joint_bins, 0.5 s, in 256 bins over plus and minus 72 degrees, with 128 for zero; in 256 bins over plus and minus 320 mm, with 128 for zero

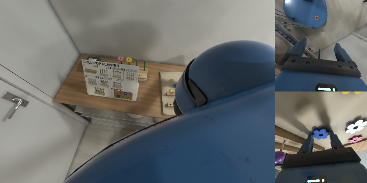R joints 68 31 54 -25 -84 89, 200 -750 24, -38 -19 -91, 44 -90 0, 55. L joints 0 -52 143 0 -92 0, 137 215 74, 0 0 -100, 0 100 0, 94. Torso joints 715. Base. Camera 84 -39 824, 41 -29 -87, -58 -82 0

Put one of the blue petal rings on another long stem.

121 118 162 129 109 109 122 129 128 128 128 128 127 255 128 128 128 128
